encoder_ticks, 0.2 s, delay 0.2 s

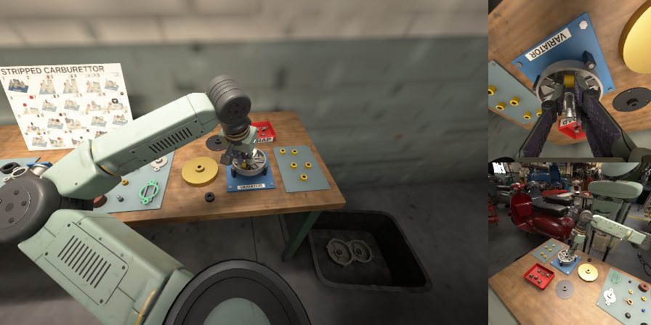R joints -64 95 66 131 82 90 141, 627 -46 88, 28 -16 -94, 50 87 0, 14. Torso joints 553. Base. Head -5 46. Camera 236 -7 483, 69 -6 -72, -9 -100 0
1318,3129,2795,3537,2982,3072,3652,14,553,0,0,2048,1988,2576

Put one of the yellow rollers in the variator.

1319,3123,2807,3541,2994,3066,3650,11,553,0,0,2048,1988,2576
